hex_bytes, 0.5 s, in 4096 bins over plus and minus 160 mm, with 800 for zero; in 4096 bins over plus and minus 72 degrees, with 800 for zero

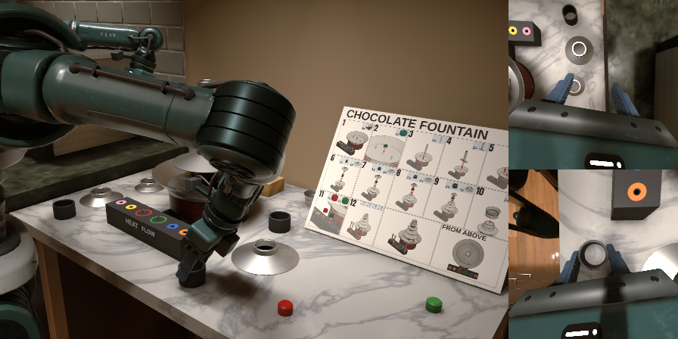R -112 456 775, -44 87 23, 48 1 88, 48. L -350 275 1281, -34 90 -25, -59 0 81, 70. Base. Camera 487, 0 32 95, 100 -1 0

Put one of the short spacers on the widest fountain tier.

A609554E280480A802A6A8008008008008008005DD800800800
